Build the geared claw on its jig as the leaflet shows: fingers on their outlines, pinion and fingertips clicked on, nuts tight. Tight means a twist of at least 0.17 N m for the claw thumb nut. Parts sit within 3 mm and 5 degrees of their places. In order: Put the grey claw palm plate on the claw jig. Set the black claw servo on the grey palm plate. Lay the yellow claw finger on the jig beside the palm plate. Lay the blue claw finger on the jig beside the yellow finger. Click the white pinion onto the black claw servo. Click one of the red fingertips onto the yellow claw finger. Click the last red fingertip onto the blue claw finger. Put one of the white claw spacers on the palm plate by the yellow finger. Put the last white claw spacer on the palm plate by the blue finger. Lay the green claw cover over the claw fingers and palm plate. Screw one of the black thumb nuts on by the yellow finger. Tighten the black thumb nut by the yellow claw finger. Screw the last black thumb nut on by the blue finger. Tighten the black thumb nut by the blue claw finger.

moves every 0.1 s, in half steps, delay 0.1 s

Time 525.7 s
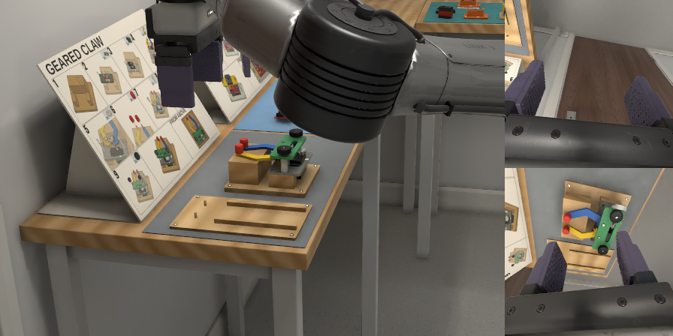C522 R496602614499600500599500512060e561555663 L474573496500600500473500404094e513548427

done
